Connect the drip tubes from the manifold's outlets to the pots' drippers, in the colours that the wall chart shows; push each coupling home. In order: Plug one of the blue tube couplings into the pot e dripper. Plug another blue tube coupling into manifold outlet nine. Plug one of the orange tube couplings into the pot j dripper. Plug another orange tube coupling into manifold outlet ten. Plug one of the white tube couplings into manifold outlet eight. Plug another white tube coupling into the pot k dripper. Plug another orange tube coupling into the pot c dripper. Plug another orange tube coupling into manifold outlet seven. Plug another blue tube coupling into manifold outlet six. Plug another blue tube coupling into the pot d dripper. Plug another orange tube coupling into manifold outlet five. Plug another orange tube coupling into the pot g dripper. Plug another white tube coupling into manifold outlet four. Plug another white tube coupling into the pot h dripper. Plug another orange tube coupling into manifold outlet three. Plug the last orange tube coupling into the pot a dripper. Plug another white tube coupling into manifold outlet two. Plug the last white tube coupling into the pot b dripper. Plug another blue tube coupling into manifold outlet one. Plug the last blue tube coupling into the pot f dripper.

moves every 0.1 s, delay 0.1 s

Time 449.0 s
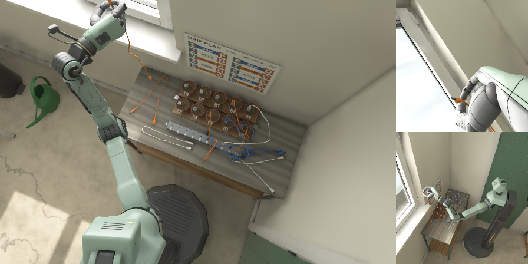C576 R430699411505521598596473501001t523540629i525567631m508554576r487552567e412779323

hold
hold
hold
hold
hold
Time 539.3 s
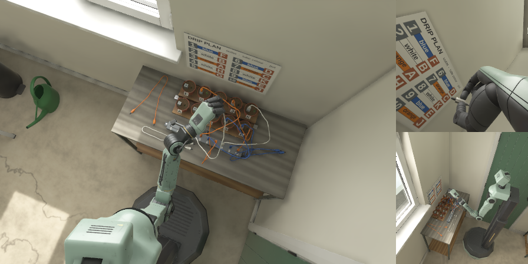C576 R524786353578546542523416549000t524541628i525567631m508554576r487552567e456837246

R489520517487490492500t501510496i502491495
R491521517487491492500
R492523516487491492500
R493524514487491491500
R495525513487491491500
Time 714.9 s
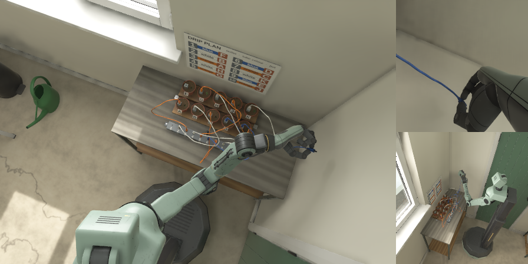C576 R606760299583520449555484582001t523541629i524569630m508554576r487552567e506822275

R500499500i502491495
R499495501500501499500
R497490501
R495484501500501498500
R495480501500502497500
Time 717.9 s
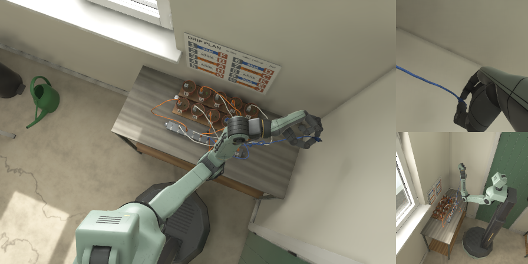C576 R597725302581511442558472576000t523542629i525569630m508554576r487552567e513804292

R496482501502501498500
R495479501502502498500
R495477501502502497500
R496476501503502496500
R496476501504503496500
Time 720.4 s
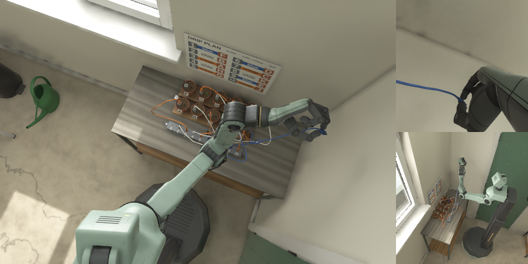C576 R591702302577507436560457567000t523542629i525569630m508554576r487552567e515790302

R500499500
R500496500
R499492500
R499489500
R498486500
R498483500
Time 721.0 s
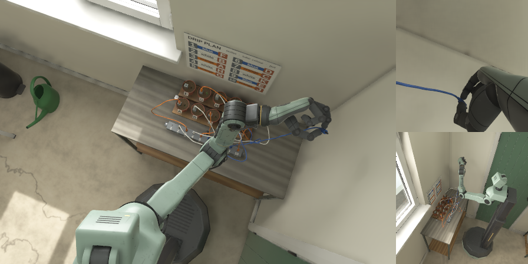C576 R591699302577507436560457567000t523542629i525569630m508554576r487552567e516787303

R498481500
R499482500
R499483500
R499486500
R498489500
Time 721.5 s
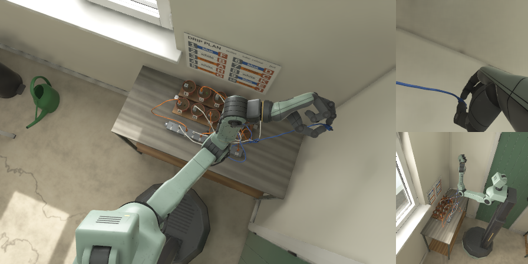C576 R590689302577507436560457567000t523542629i525569630m508554576r487552567e518779307

R499494500
hold
R500499500
hold
hold
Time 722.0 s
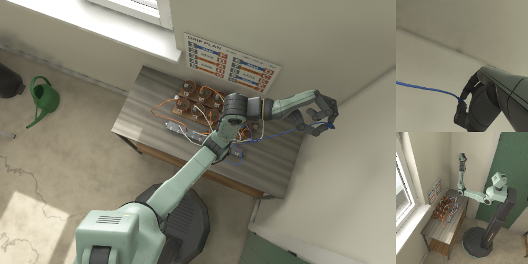C576 R590687302577507436560457567000t523542629i525569630m508554576r487552567e518776307

hold
hold
hold
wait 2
R500498499
R500495499
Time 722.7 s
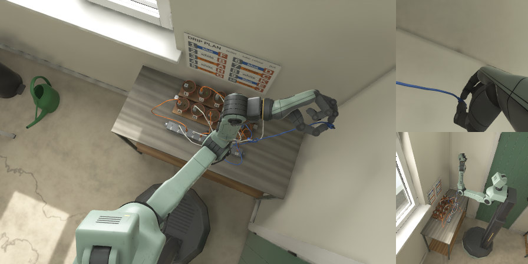C576 R590686302577507436560457567000t523542629i525569630m508554576r487552567e518776307

R500493500
R500492500
R499491500
R499490500
R500492500
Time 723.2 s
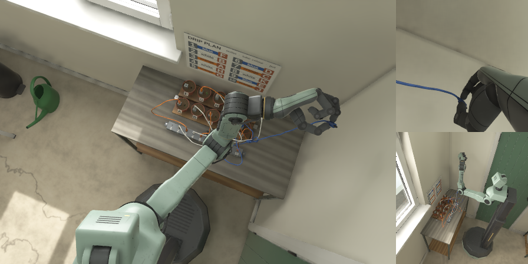C576 R590683302577507436560457567000t523542629i525569630m508554576r487552567e519772308

R500494500
hold
R500499500
hold
hold
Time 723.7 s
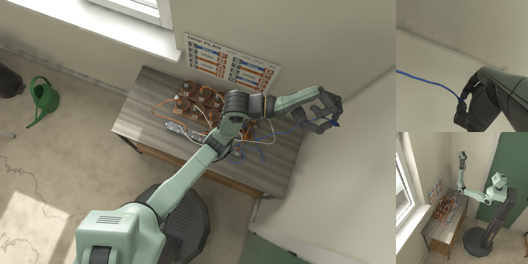C576 R590680302577508436560457567000t523542629i525569630m508554576r487552567e519770309

hold
hold
hold
hold
hold
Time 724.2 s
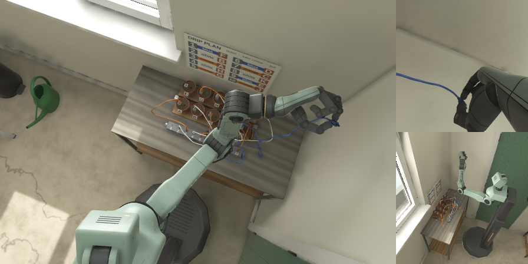C576 R590680302577507436560457567000t523542629i525569630m508554576r487552567e519770309

hold
hold
hold
hold
hold
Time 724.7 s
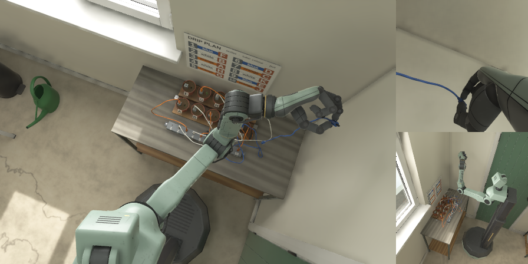C576 R590680302577507436560457567000t523542629i525569630m508554576r487552567e519770309

hold
hold
hold
hold
hold
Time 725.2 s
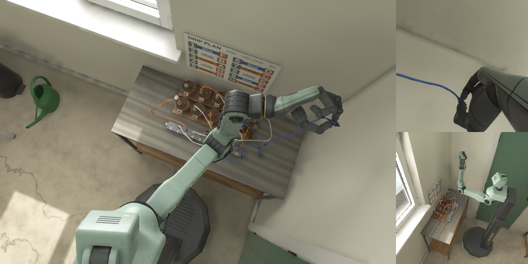C576 R590680302577507436560457567000t523542629i525569630m508554576r487552567e519770309

hold
hold
hold
hold
hold
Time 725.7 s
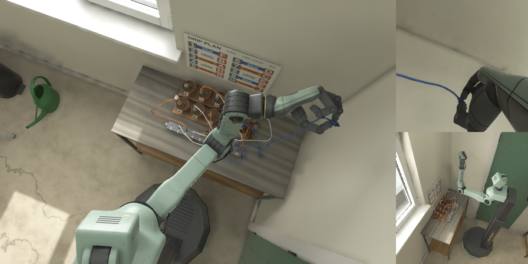C576 R590680302577507436560457567000t523542629i525569630m508554576r487552567e519770309

hold
hold
hold
hold
hold
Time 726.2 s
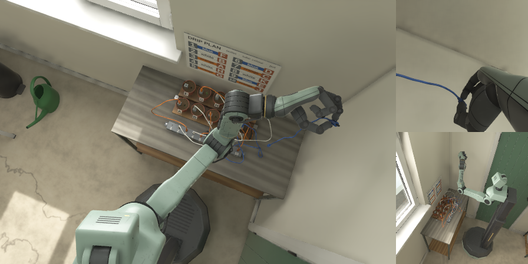C576 R590680302577507436560457567000t523542629i525569630m508554576r487552567e519770309

hold
hold
hold
hold
hold
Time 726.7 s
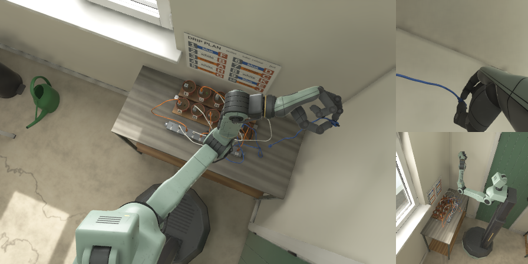C576 R590680302577507436560457567000t523542629i525569630m508554576r487552567e519770309

hold
hold
hold
hold
hold
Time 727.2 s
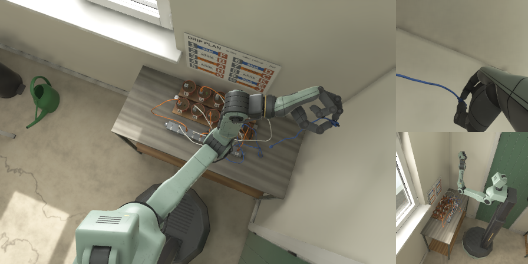C576 R590680302577507436560457567000t523542629i525569630m508554576r487552567e519770309

hold
hold
hold
hold
hold
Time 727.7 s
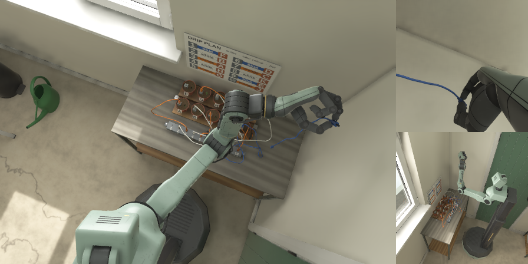C576 R590680302577507436560457567000t523542629i525569630m508554576r487552567e519770309

hold
hold
hold
hold
hold
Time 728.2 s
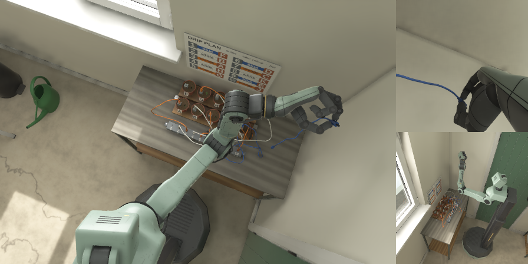C576 R590680302577507436560457567000t523542629i525569630m508554576r487552567e519770309

hold
hold
hold
hold
hold
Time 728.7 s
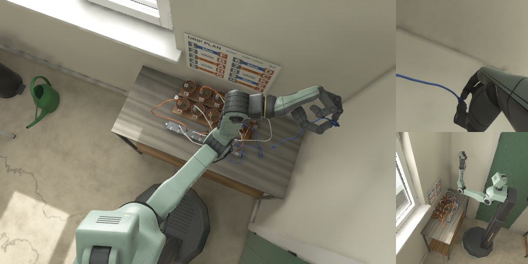C576 R590680302577507436560457567000t523542629i525569630m508554576r487552567e519770309

hold
hold
hold
hold
hold
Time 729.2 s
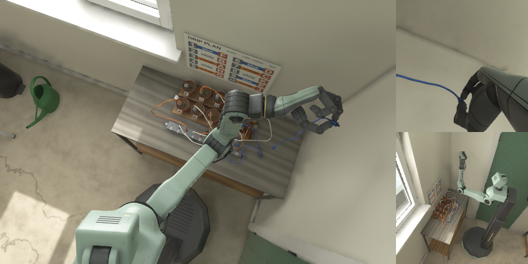C576 R590680302577507436560457567000t523542629i525569630m508554576r487552567e519770309

hold
hold
hold
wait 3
R489499500503500500500
R477499501505499500500
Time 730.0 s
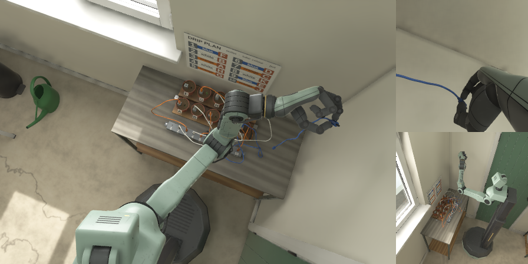C576 R590680302577508436560456567000t523542629i525569630m508554576r487552567e518770310

R469499502506498500500
R465499503506498500500
R463500503506499501500
R462501504507499501500
R458501505507498501500
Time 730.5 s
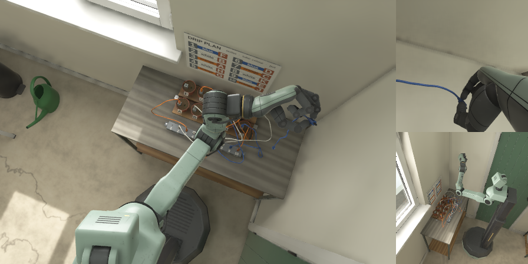C576 R574680304579514440558449564000t523542629i525569630m508554576r487552567e510769317

R454501506506498500500
R451502507506498500500
R448503508506498501500
R446503509506498501500
R445503509506498501500
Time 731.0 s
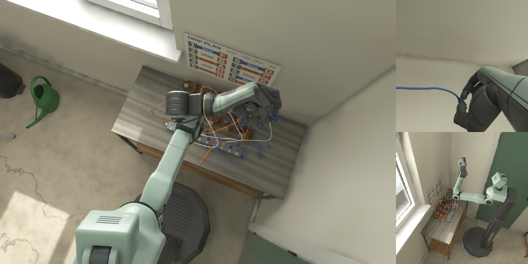C576 R548682307582522446555442560000t523542629i525569630m508554576r487552567e488768328

R446504509506497501500
R446505509506497501500
R448505510506497501500
R450506511505497501500
R452506511505497501500
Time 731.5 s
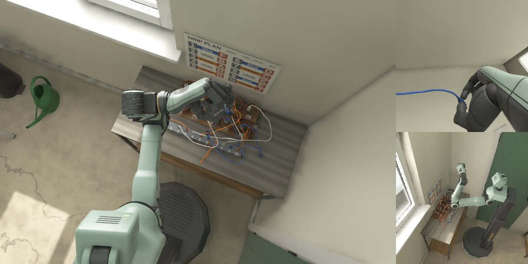C576 R516685313585529456551435557000t523542629i525569630m508554576r487552567e447769334

R454507511505497501500
R456507512505496501500
R457508512505496501500
R457509513505496501500
R457510514505496500500
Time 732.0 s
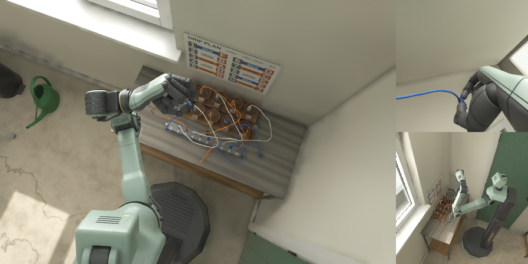C576 R491690320588534466548431554000t523542629i525569630m508554576r487552567e420774327

R457510513505496500500
R458512514505495500500
R457513515505495500500
R457515515504496501500
R457516515504496501500
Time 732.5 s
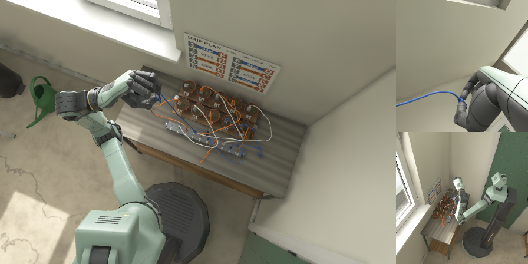C576 R467697328590537478543425551000t523542629i525569630m508554576r487552567e403782316

R457517516504495500500
R457517517505495500500
R458517518505495501500
R458517518504495500500
R459518518504495500500
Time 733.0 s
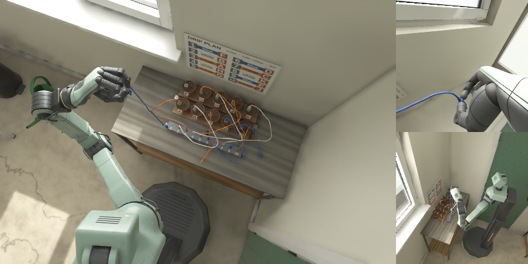C576 R445705337592538489539421548000t523542629i525569630m508554576r487552567e395788307

R462519518504495500500
R465519517504495500500
R469520516505495500500
R472521515505495500500
R476524513505494501500
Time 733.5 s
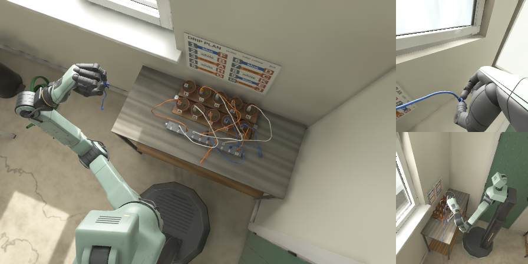C576 R424716347593537501533417545000t523542629i525569630m508554576r487552567e391793299

R481525511505495501500
R490516506503497500500t501508496i501493496
R497505502t501505497i501495497m500501499
Rt500504498i500496498
hold
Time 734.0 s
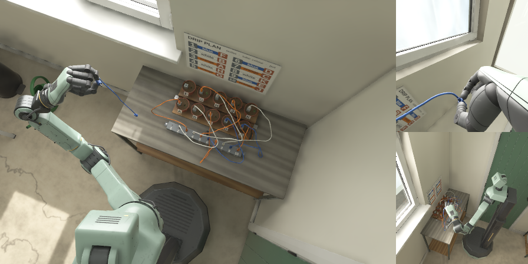C576 R416725353593537509530414541001t523541629i525569630m508554575r487552567e391798295

hold
Rm500500501
hold
hold
R500502500501500500500
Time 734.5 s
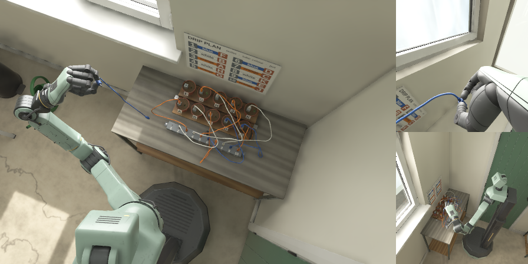C576 R416725353592537509530414541001t522541629i524569630m508554576r487552567e391798295

R497516503504498500500
R494531506506496500500
R498538505508496501500
R505539502509496502500
R514537499509497502500
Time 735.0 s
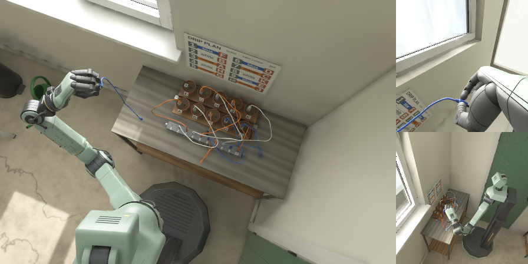C576 R415739355591536518529410534001t522541629i524569630m508555576r487552567e397810289

R521534496509499502500
R527530493508500503500
R531528491507500503500t501505498i501495497
R534526489507501503500i501496497
R537525488508501504500t501506498i501495497
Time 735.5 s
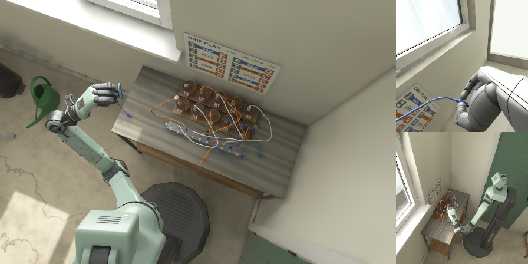C576 R428757352589537526532408520001t522541629i524568630m508555576r487552567e412825281

R538526488508501505500t501507497i501494497
R539527487508501505500t501508497i501493497
R538529487509501506500t501509496i502492496
R536531487510501507500t501510495i502491495
R533533488511501509500
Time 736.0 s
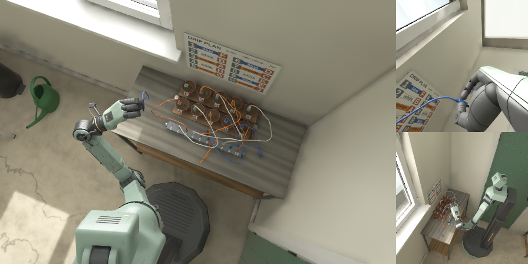C576 R447771346586540532541409506001t523542629i525569630m508555576r487552567e425835272

R530536490512501510500t501510495i501490495
R524538493513501511500
R519539495514500511500
R513540496514500511500
R509541498513501512500
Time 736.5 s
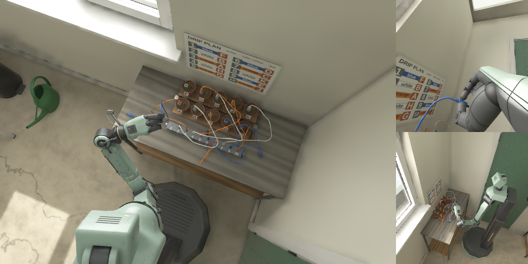C576 R462791342578547542557419485001t523542629i524568631m508555576r487552567e438842259

R505541500513501512500
R501540501513501512500
R498541502513501512500
R496541504513501512500
R493542504513501512500
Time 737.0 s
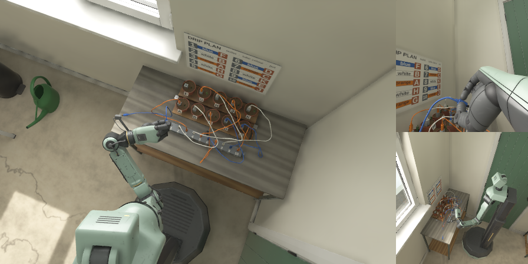C576 R464814342567550555572440465001t523542629i524568631m508555576r487552567e444844251

R491543505513501513500
R491543506513501513500
R492543506513502513500
R494543506512503513500
R497542506511503513500
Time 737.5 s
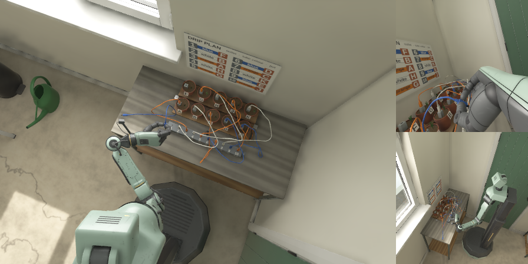C576 R460839346558548566581469451001t523542629i524568631m508555576r487552567e445845249

R501539507511504512500
R504535508509505511500
R507527509506503509500
R509518511504502506500
R509510511502501504500
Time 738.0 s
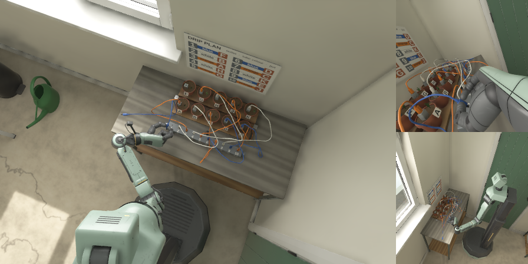C576 R461860351554545571581497441001t523542629i524568631m508555576r487552567e445844252

R508504510
R506502508t501509496i502492496
R504501506t500506497i501494497m500500499
Rt500505498i501495498
hold
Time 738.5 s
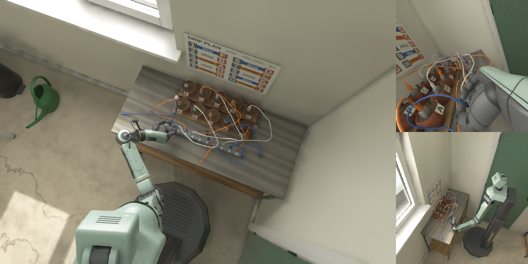C576 R465862355553546571580500440001t523542629i525568631m508555576r487552567e445844254

R500500500
Ri501495497m500500501
R500499499
R497495495
R492491491499500500500
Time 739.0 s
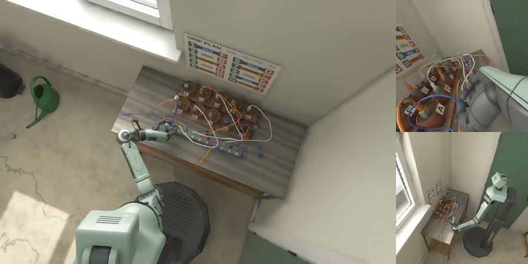C576 R464862355553546571580500440001t523542630i525568631m508555576r487552567e445844253

R488488487497498499500
R486487486495496499500
R485487487492495498500t500506497
R485489490489492497500t500507497i501494497
R486492492487491497500t500508496i501493496
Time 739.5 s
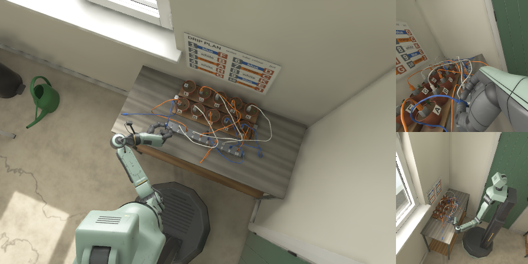C576 R458856349550551570583494445001t523542630i525568631m508555576r487552567e445844250

R488493494485490498500t501509496
R490494495485489498500t501510495i502491495
R492496495486489497500t500507497i501494497m500500499
R493497496486490497500t500505497i501496497
R494497497485490497500
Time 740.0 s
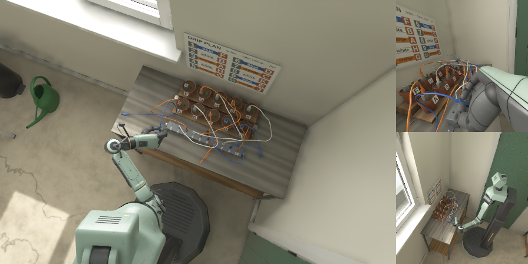C576 R450853344539569562592476469001t522542630i524568631m508555576r487552567e446845246

R496498497485489498500
R497498497486489498500i501495498m500500501
R498499497487489497500t500505498
R499500498486489497500
R500500498486489497500
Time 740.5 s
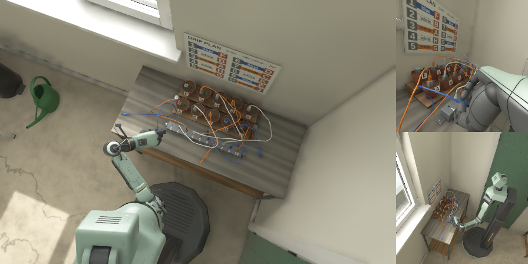C576 R448852342532581549594467494001t522542629i525569631m508555576r487552567e447845245

R500501497486488497500
R500501496487488496500
R501502496487489496500t501506497i501494497
R502503497486489496500t500505498i500495498
R502504497486488496500t500506497i501494497
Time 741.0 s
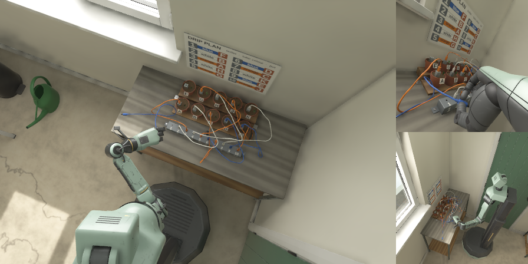C576 R448853340528590532590463524001t522542629i525568631m508555576r487552567e449846243

R502503496487488496500t500507497
R502504495487488496500t500506497
R503505495487489496500t500507496
R503506496487489496500t501508496i502493496
R503506496487488496500t501509496i502492495
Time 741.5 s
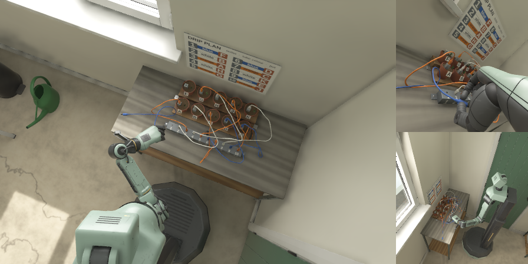C576 R450856337531594512577467555001t522542629i525568631m508555576r487552567e450846240

R502506495487488496500t501510495i502491494
R503507495487488495500i501490494
R503508495487488495500t500509496i500492496
R503509496487488496500t500508496i500493496m500500499
R503510496488488496500t500507497i501494497
